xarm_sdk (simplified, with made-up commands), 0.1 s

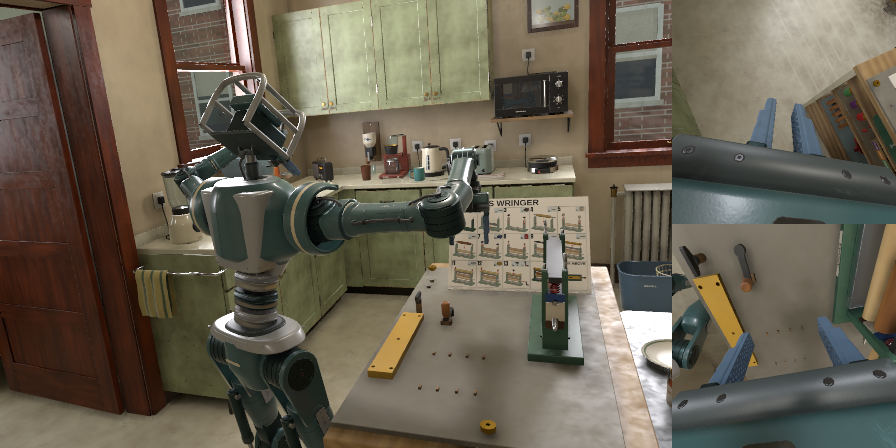R 352 -450 257, -13 -9 -99, 44 -90 2, 76. L 531 392 386, 63 -16 -76, -25 -97 0, 20. Base. Camera -847 -1153 655, 69 68 -23, 68 -73 -10
right.set_servo_cartesian([351.8, -450.0, 256.8, 178.6, 9.1, 25.9])
right.set_gripper_position(590)
left.set_servo_cartesian([530.7, 392.4, 385.9, -179.7, -40.3, -14.5])
left.set_gripper_position(154)
base.move(0.0, 0.0, 0.0)

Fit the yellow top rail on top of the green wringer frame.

right.set_servo_cartesian([339.9, -428.5, 212.8, 179.1, 11.1, 26.5])
left.set_servo_cartesian([530.9, 392.0, 385.9, -179.7, -40.3, -14.6])
base.move(-0.2, -0.2, 0.0)
